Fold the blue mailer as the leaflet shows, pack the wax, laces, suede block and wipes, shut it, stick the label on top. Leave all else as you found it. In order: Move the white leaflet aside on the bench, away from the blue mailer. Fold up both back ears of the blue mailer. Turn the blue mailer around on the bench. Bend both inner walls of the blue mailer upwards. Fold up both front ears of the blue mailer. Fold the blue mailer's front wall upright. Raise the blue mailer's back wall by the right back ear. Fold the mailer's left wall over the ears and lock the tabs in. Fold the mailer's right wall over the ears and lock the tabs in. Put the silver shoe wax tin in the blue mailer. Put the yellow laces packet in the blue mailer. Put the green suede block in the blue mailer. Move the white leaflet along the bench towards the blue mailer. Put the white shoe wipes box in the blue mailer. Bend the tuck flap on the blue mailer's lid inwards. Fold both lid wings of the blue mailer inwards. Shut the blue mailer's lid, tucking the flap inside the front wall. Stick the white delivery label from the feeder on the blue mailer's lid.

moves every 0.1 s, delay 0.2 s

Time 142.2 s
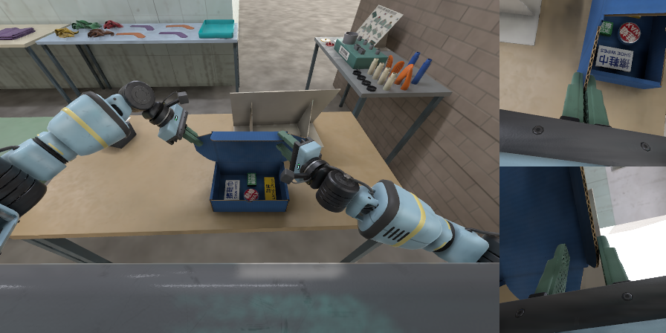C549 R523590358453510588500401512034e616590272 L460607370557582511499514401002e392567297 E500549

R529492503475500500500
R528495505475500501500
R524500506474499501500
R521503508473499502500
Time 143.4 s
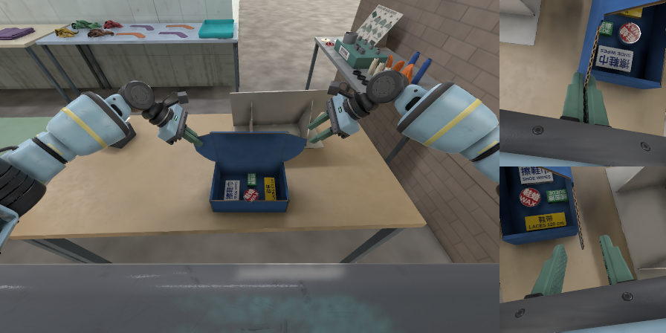C549 R547596367443580519501478598040e616560290 L459607370557581511499513401002e392567296 E500549

R490516502
R496507501
hold
hold
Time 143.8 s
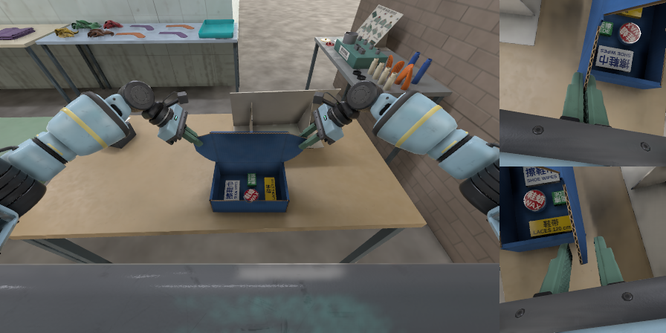C549 R541606369442581511500486599021e609565294 L459607370557581511499513401002e392567296 E500549

hold
hold
hold
R500500499502510501500 L501501499501491498500
R500501496503521503500e521500484 L501502498502481496500
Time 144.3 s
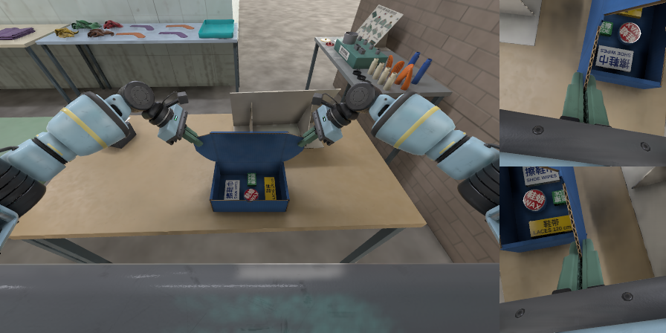C549 R541606369443581511501487599002e609565295 L459607370557581511499514401002e392567296 E500549

R498502490503527504500 L502502492502474496500
R497502487503530505500 L503503488501470495500
R494503486502531505500e515515480 L505504486501468494500e485518479
R492503487502531506500e505529484 L507504487500468494500e496531482
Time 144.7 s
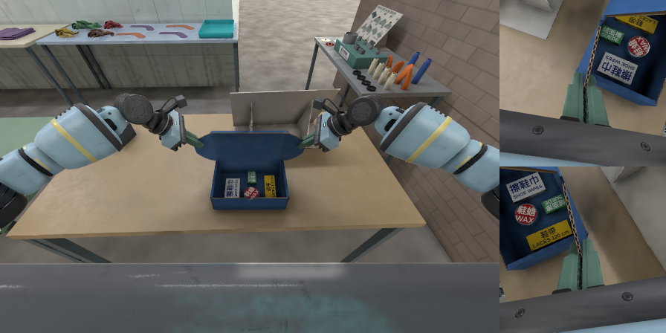C549 R540607367446578531532484594002e616565289 L460607369555578530529517406002e385568291 E500549

R491503489502532506500e494539486 L508504488500468494500e508540485
R489503490502535507500e483545490 L510504489501466493500e519546488
R487502490502538508500e474542496 L512505490501463492500e527543493
R486504491503538508500 L513506491502462491500
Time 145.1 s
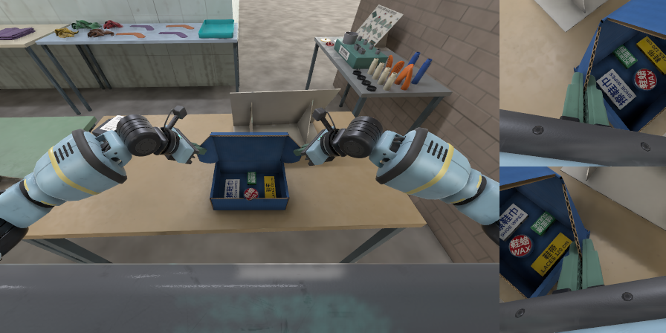C549 R537608361461573557573486567002e619576281 L463608363540572556571514431002e382579283 E500549

R486504492505536508500 L513506492503464490500
R488505493506532508500 L512507492504468491500
R489507493507528508500 L511508492505472492500
R492508493508521506500 L508510492507479493500
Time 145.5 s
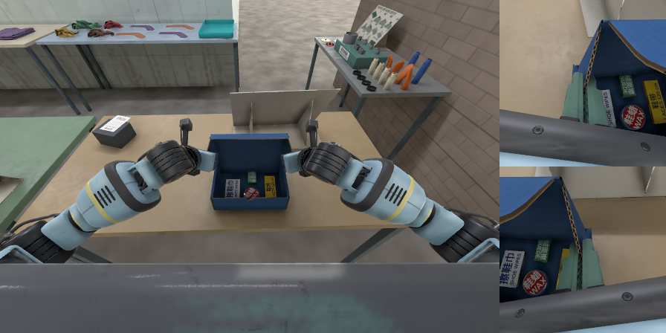C549 R532609357489565575598495519002e606592281 L468610359513565575598505479002e396596281 E500549

R495510491510514504500 L505512491509486495500
R498512489512507502500e498514486 L502515489511493497500
R500514488514502500500e506511483 L500517488513497499500e493512479
R501516488515499499500e509511480 L498519488515500500500e489510477
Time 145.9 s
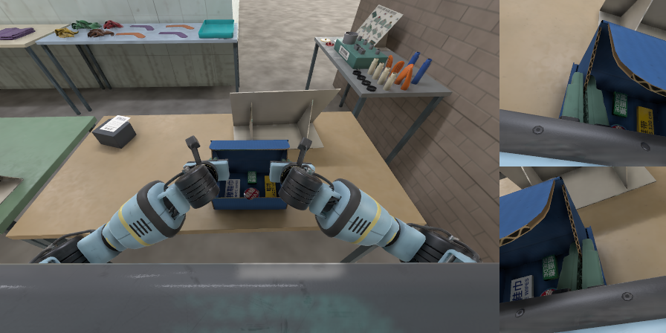C549 R529612354506552585600504491002e594603278 L472613355497552585600497505002e407606277 E500549

R501517489516499498500e508510479 L497520490515500500500e490510476
R501517490516499498500 L497520491515500501500e493509478
R501515492514499498500 L497519492513500501500
R500510495510499499500 L498515495509500501500
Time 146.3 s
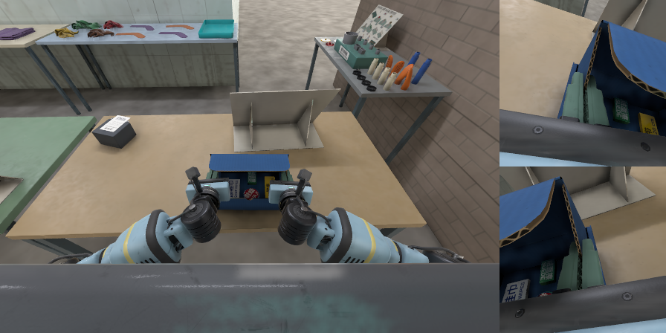C549 R529619349505529596600504493002e598608270 L472619350498528596600495503002e403611267 E500549

R500506497506500500528 L498511497504500501500
hold
R499502500 L499506500499499500500
L499505500
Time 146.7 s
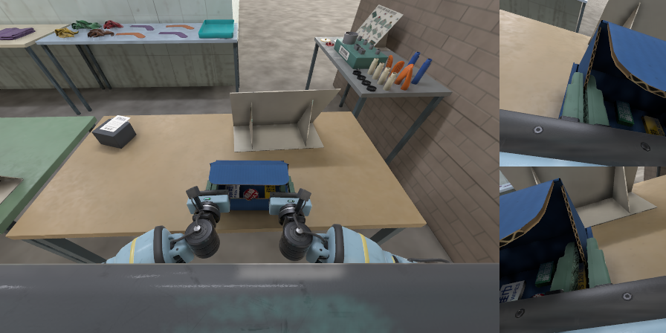C549 R529623347504515599600504495019e599610264 L471623348499514599600496501002e402613262 E500549

hold
hold
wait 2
R499498487
R502495473
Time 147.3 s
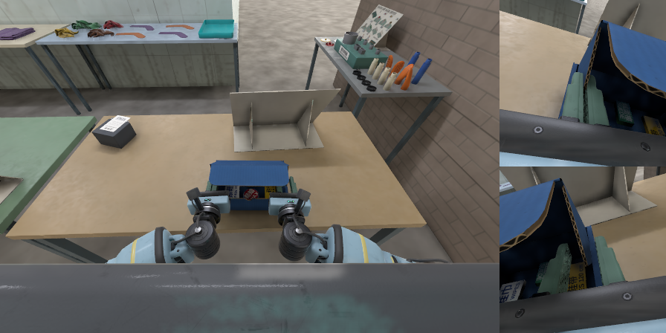C549 R529623347505516599600504495030e598610264 L472623348499513599600496501002e402613261 E500549

R517491468
R532487472499499499540e538484483
R534483484493491495540
R526480497486483490540
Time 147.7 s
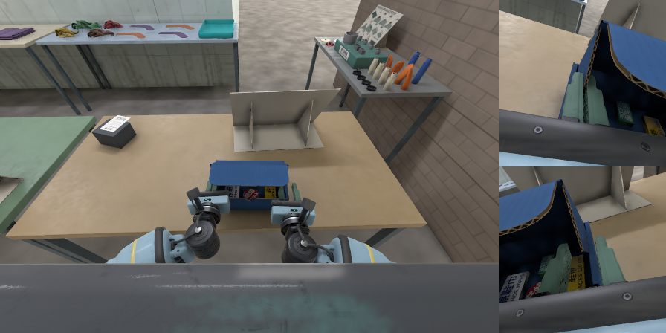C549 R532621338504516599600504495030e603611259 L472623348499513599600496501002e402613261 E500549

R512480504482480487540
R499483504481479487532
R494484504482479488500
R494485503482480488500
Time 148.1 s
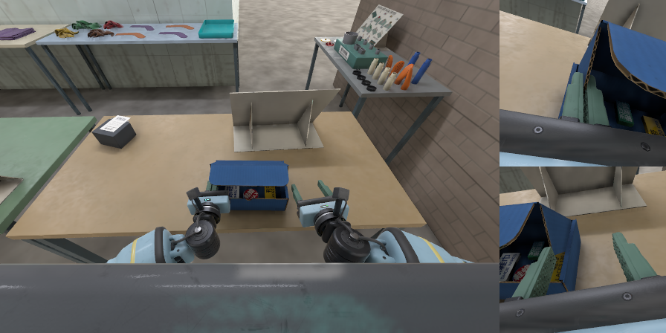C549 R542613334488533593598492516076e622594259 L471623348499513599600496501002e402613261 E500549

R495485502482480489500
R496486501482480489500
R497486501482481488500
R497485501482481488500
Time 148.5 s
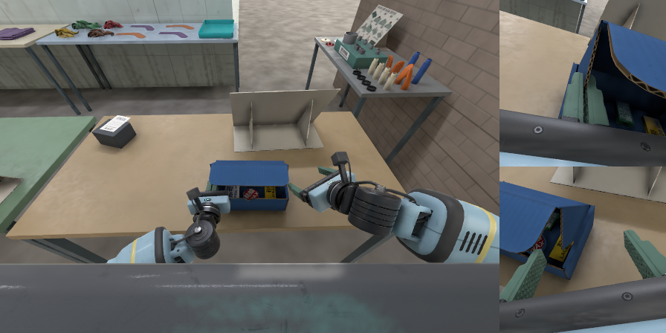C549 R539607335470560575587484548094e628577267 L472623348499513599600496501002e402613261 E500549

R497483500481479488500
R497482500479477487500
R487484502478475486500
R472489505477474485500
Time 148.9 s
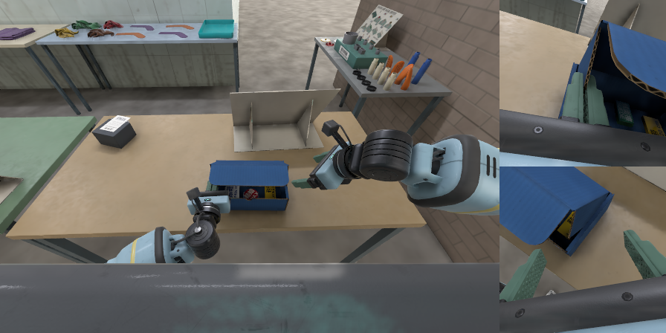C549 R539600335465582546566487574094e627564277 L472623348499513599600496501002e402613261 E500549

R457496509479476486500
R446501512481479487500
R446504512484482489500
R451504512487484490500
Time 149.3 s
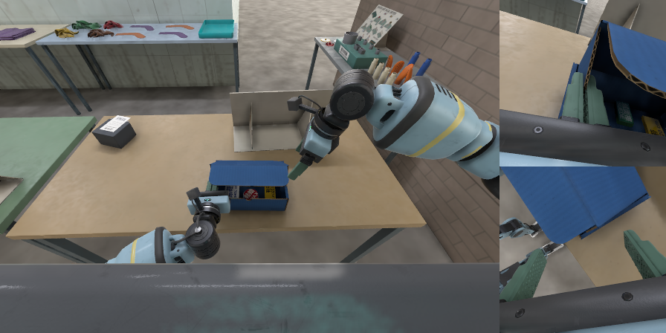C549 R528595338474596505533504594094e608557297 L472623348499513599600496501002e402613261 E500549

R457505512489486491496
R461510510490488492500
R467515509491490493500
R479522506494493496500
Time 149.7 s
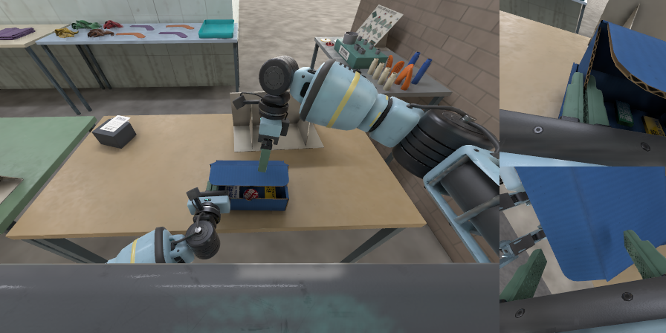C549 R507596343490597479510522597089e575553310 L472623348499513599600496501002e402613261 E500549

R492528503499497498491
R500528501507500499500 L499505500
R501521500515501500495 L499507501497499500528
R501515499519500501500e529503501
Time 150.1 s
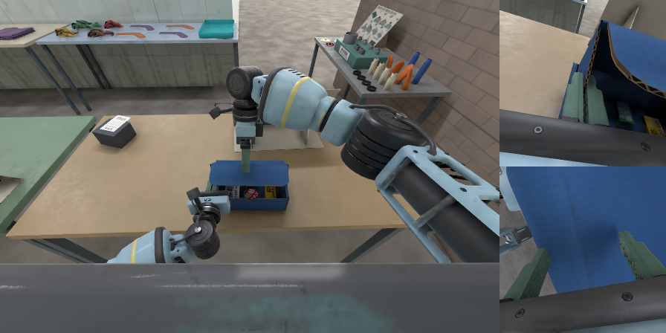C549 R497605345500595468501532595080e555555311 L472623348499513599600496501002e402613261 E500549

R500512499519500501500 L499506501
R500508499513500500500
R500504500
hold
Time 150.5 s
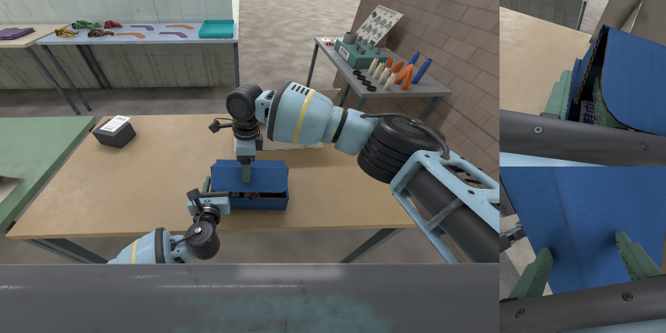C549 R497612344500600493501508600076e565557311 L471624348499515599600496502030e402614261 E500549

hold
R500501501501500500500
hold
hold
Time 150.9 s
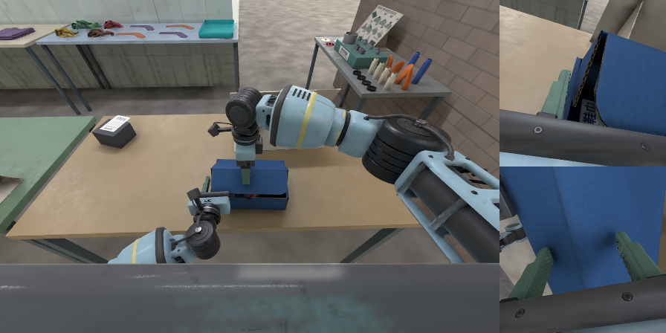C549 R497612344500600497501503600076e566557311 L471625348499516599600496502030e402614261 E500549

L500498487
L497496473
L481493467e475494480
L463491474499501500470e459483481
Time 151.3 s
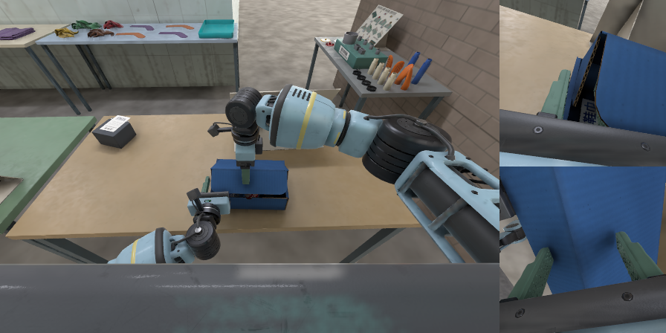C549 R497612344500600498501502600076e566557311 L471624346498516599600496502030e402614260 E500549

L459493497492505496500e452469492
L465498518483510492500e452459506
L477497529480512490500e461456516
L489502527479513490500e472459521
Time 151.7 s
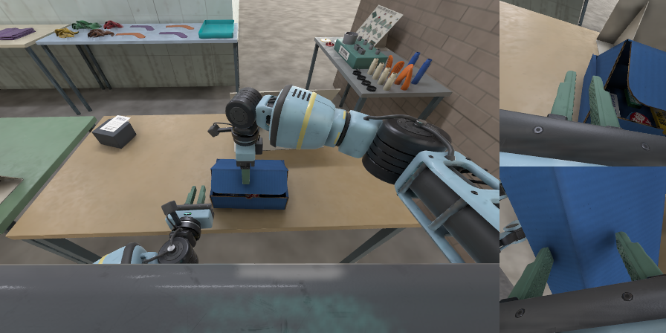C549 R497613344500600497501503600076e566558311 L459622337502521598600494499011e387607254 E500549

L495500526480512490500e480460524
L496501523480511491500
L496500521482510492500
L497501519484510492500
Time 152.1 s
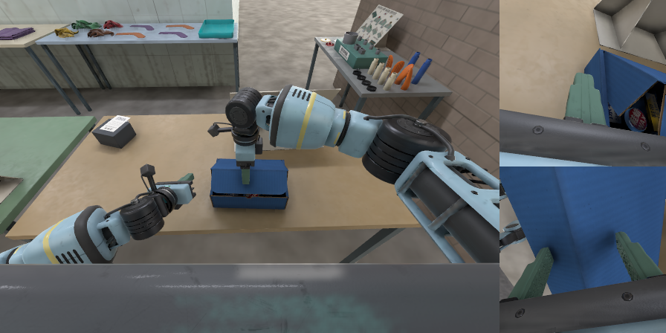C549 R497612344500600498501502600076e566557311 L452622349523547585596477486000e374590262 E500549

L497501518485509492500
L497500517485509493500
L498500517485509493500
L498500518486508493500e508487519
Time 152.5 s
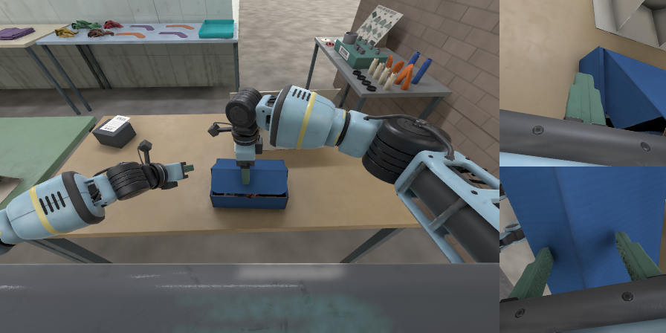C549 R497612344500600498501502600076e566557311 L451622357540562568591463481000e371578270 E500549

L499500518486508493500e513499518
L500499518486508493500e517506518
L504501518486508493500
L511501522488508494500
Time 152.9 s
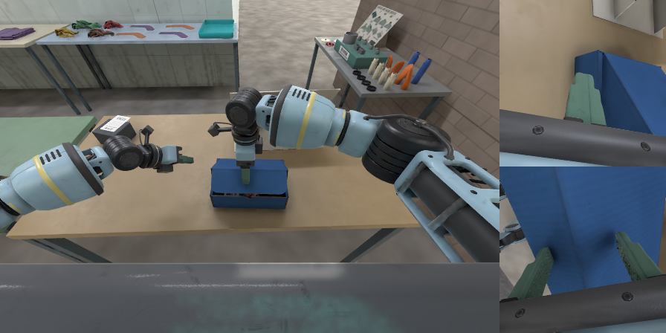C549 R497612345500600498501502600076e566557311 L449622366553569549584450480000e374572278 E500549

L518503526489507494500
L522505528489506494500
L524506525490506495500
L525507521492505497500
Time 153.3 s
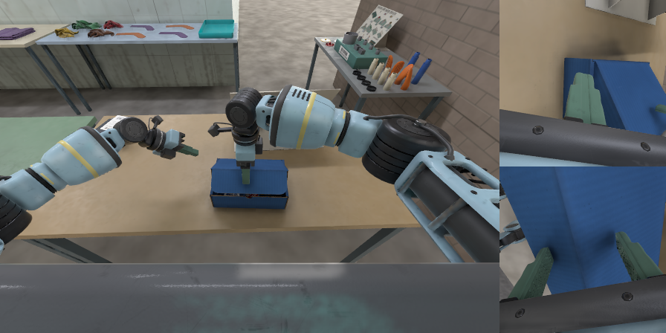C549 R497612344500600498501502600076e566557311 L453622375564571529576438481000e387575289 E500549

L526508518494503498500
R501502501502500500495 L529508515495502498500
R501506502509501500500 L537511509497501499500
R501509503515501500493 L541516503
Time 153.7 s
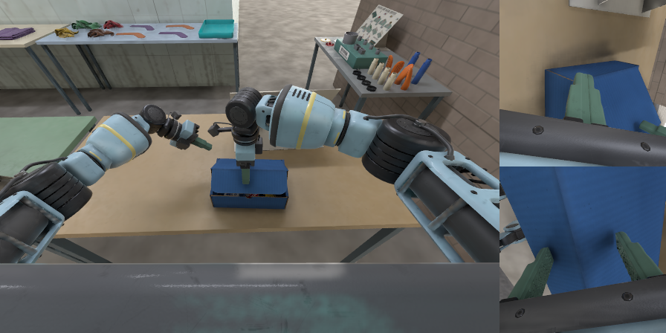C549 R497612344500600498501502600076e566557311 L464625384570570514571432484000e409575302 E500549

R501510503518501500500 L534523499
R500509502519500500494 L523526497
R500510501520500500500 L513523494
R499511501519500500496 L507518491
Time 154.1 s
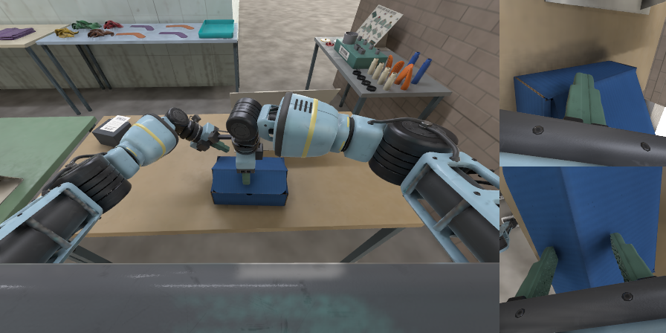C549 R497615346500599516503484599064e570558310 L480631386571569512570430485000e425576306 E500549

R499511501517500500500 L504514491
R499509502516500500496 L502510494
R500508502515500500500
R500508502514500500500e498504500
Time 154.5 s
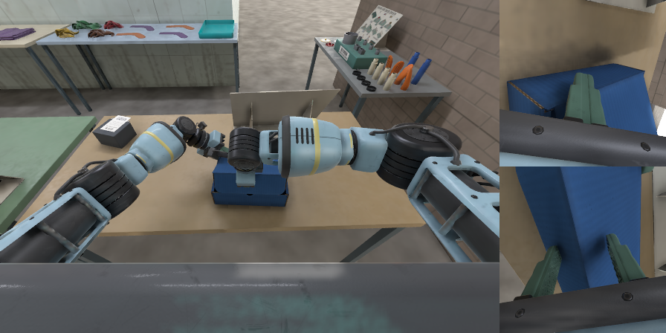C549 R498620346501591542502458591055e573561310 L484636385571569513570430484000e427579305 E500549

R500508502511500500500
R500509501509500500500
R501511501507500499500
R501514498500500499510
